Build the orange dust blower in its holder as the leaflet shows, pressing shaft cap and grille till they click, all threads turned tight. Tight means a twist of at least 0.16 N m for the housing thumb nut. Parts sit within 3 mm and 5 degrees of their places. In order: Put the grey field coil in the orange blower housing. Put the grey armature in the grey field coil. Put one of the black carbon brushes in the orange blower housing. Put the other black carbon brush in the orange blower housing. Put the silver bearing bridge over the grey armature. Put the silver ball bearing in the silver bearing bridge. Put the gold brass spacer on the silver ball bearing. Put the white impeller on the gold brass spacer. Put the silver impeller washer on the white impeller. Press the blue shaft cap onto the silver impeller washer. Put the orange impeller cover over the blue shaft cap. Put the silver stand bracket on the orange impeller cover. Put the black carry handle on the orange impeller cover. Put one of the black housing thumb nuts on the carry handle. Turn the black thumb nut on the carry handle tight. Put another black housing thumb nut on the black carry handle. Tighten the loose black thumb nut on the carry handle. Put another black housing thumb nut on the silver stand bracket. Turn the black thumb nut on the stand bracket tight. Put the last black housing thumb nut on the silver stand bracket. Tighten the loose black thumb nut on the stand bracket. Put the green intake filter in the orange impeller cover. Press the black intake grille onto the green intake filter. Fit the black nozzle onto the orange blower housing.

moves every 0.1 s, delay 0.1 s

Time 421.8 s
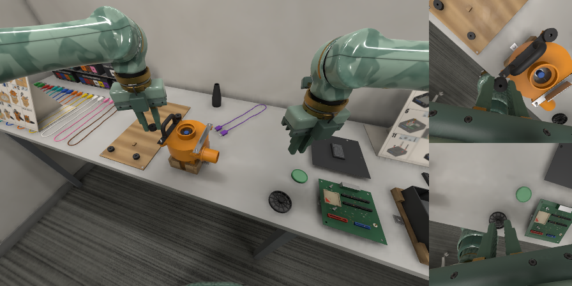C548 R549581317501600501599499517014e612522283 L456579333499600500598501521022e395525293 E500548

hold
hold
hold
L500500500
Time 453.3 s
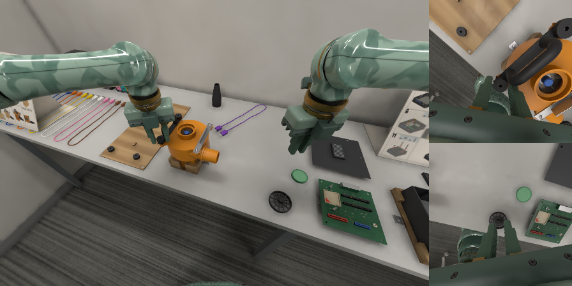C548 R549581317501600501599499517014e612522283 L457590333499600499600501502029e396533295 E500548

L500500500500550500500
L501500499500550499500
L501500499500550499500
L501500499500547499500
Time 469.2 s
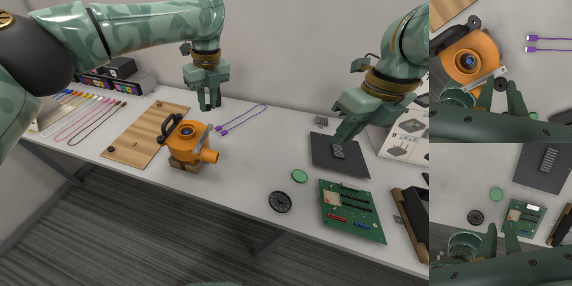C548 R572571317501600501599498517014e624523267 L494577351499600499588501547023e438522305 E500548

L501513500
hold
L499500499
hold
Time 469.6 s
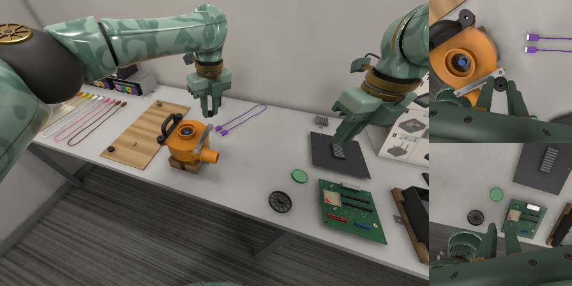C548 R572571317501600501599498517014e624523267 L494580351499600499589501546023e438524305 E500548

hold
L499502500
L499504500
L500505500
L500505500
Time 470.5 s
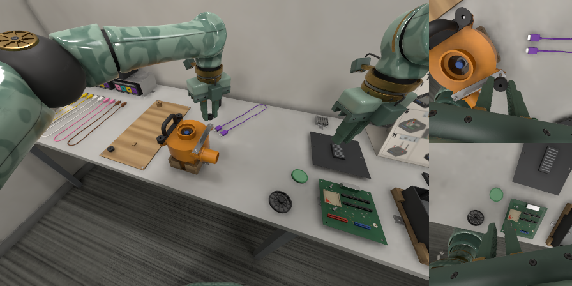C548 R572571317501600501599498517014e624523267 L494584351499600499589501546023e438526306 E500548

L500505500
L500504500
L500504499
L500504499
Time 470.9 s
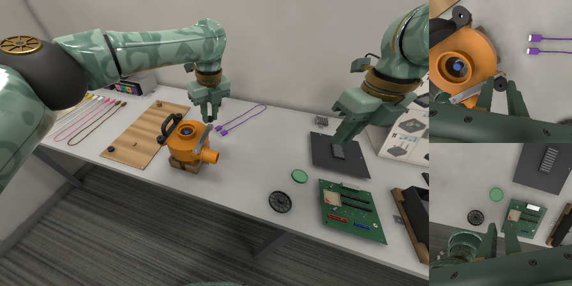C548 R572571317501600501599498517014e624523267 L494586351499600499589501546023e438527306 E500548

L500505500
L499505500
L500505499
L500505499
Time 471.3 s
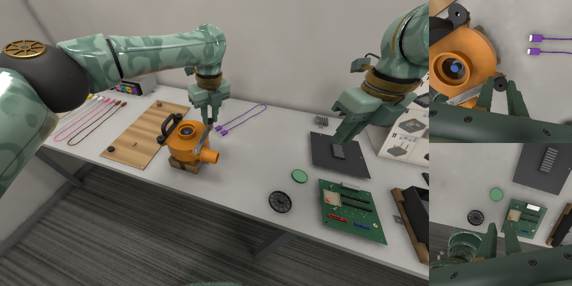C548 R572571317501600501599498517014e624523267 L494588351500600500589501546023e438529306 E500548

L500506499
L500500500500500500500
hold
L500500499
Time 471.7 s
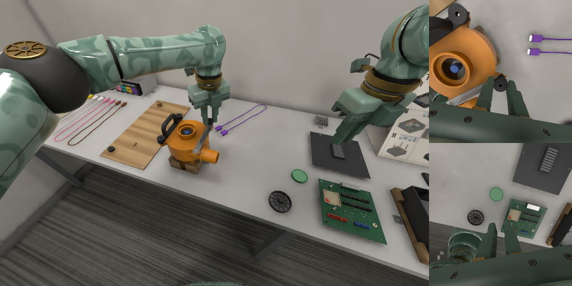C548 R572571317501600501599498517014e624523267 L494588351499600500589500546023e438528306 E500548

hold
hold
hold
L499495500
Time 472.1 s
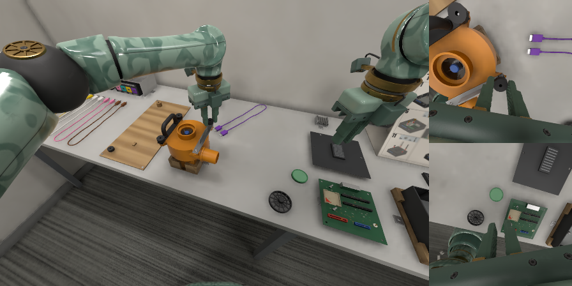C548 R572571317501600501599498517014e624523267 L494588351500600500589500546023e437528306 E500548

L500491499
L500490499
L500492499
L500495500
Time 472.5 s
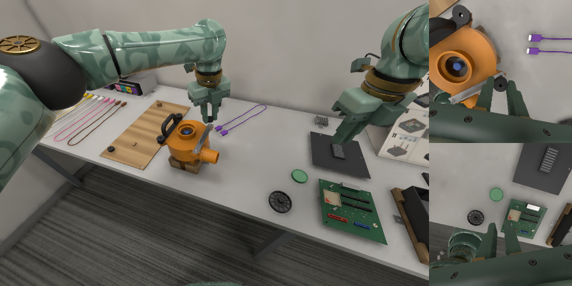C548 R572571317501600501599498517014e624523267 L494585351500600500589500546023e437527306 E500548

hold
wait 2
L500501499
L500503499
L500505499
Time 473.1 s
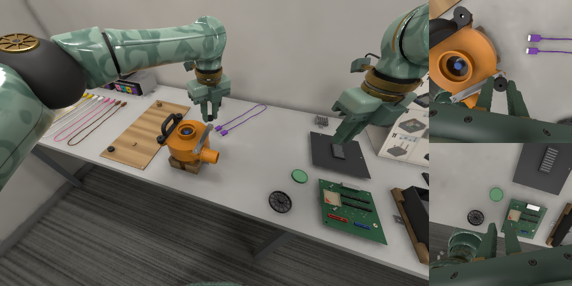C548 R572571317501600501599498517014e624523267 L494585351500600500589500546023e438527306 E500548

L500505499
L499505499
L499504500
L500504500
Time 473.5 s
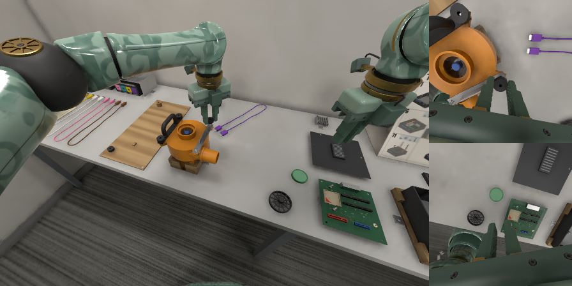C548 R572571317501600501599498517014e624523267 L494587351500600500589500546023e437528306 E500548

L500505499
L500505499
L500504500
hold
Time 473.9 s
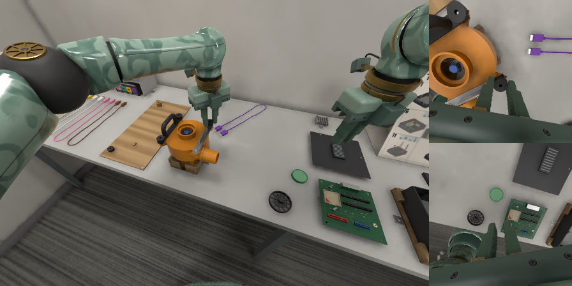C548 R572571317501600501599498517014e624523267 L494589351500600500589500546023e437529306 E500548

hold
L500500500500503500500
L500500500500520500500
L500501499500539500500
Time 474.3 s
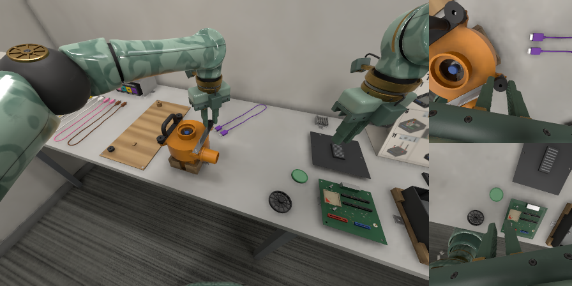C548 R572571317501600501599498517014e624523267 L494589351500600500594500535023e437530306 E500548

L499501499500548500500
L500501499500550500500
L500501499500551500500
L500501499500550500500
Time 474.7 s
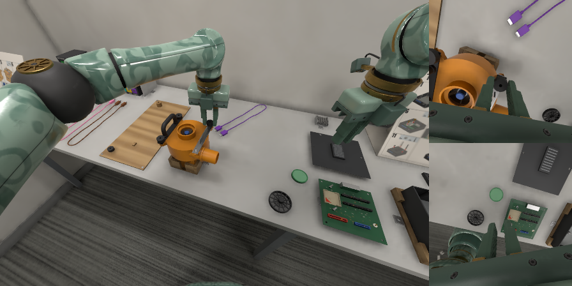C548 R572571317501600501599498517014e624523267 L494589351500600500593500464023e436535307 E500548

L500501499500551500500
L500502499500550500500
L500502499500550500500
L500502499500547500500
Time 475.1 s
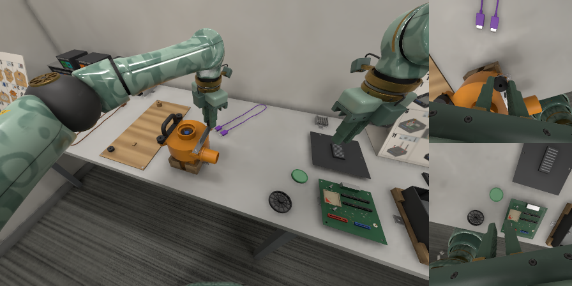C548 R572571317501600501599498517014e624523267 L494589351500600500544500410023e437540307 E500548

L500502498500531500500
L500502498500508500510
L500502498500480500506
L500501499500457500500
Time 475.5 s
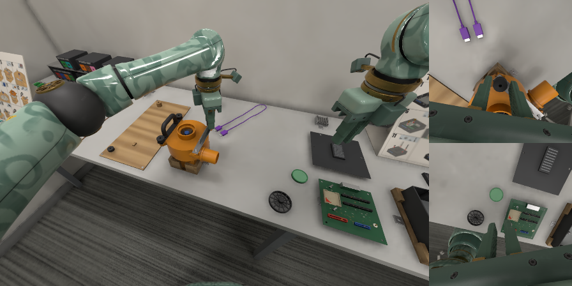C548 R572571317501600501599498517014e624523267 L494590351500600500531500405028e437542307 E500548

L500498500500448500500
L500498500500446500500
L500498500500445500500
L500499500500445500500
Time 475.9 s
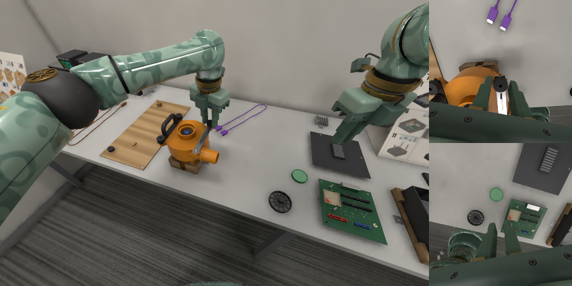C548 R572571317501600501599498517014e624523267 L494590351500600500590500456029e436536307 E500548

L501499499500445500500
L500499500501445500500
L500499500501445500500
L500499499500448500500
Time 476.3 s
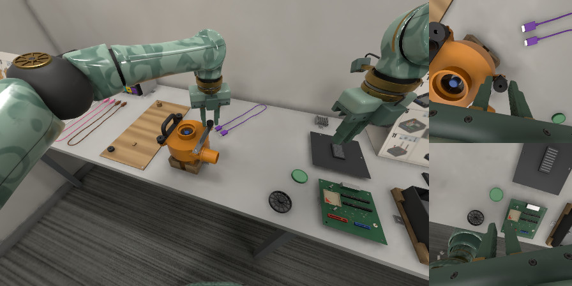C548 R572571317501600501599498517014e624523267 L494590351499600500593501536029e437531306 E500548

L500498499500467500500
L500499500500491499485
L500500500500520499500
L499500499500543500500
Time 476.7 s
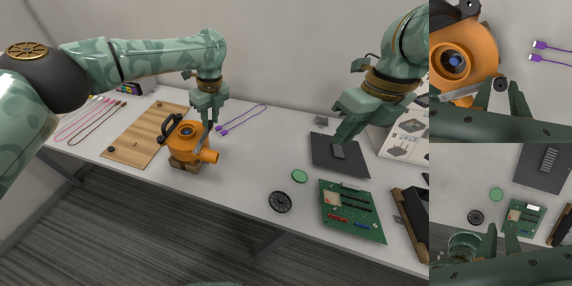C548 R572571317501600501599498517014e624523267 L494590351500600500586500551022e437530306 E500548

L499500499500553501500e499509501
L500500499500555501500
L500500499500555500500
L500501499499556500500
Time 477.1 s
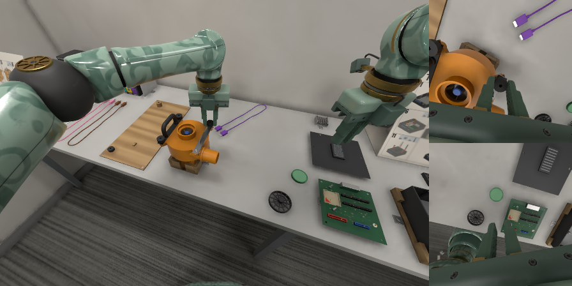C548 R572572317501600501599498517014e624523267 L494590351500600501596500473021e436535307 E500548

L500501499500555501500
L500501498500555500500
L500501498499555500500
L500501498500551500500
